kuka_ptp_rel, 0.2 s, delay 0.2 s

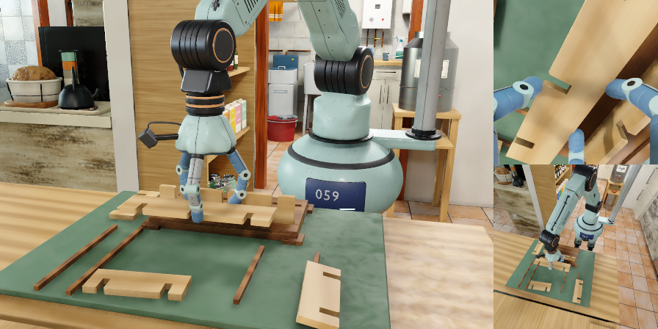R joints 19 36 89 2 51 160, 521 -184 85, -1 0 -100, -100 1 1, 70, tips 0 -46 147, 36 22 146, -36 22 146. Torso joints 314. Base. Camera 1211 52 358, -93 -23 -27, -24 97 0

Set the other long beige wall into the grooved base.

PTP_REL {A1 0.70, A2 -3.70, A3 3.49, A4 0.07, A5 -0.09, A6 -18.36}
GRIP(55.3)
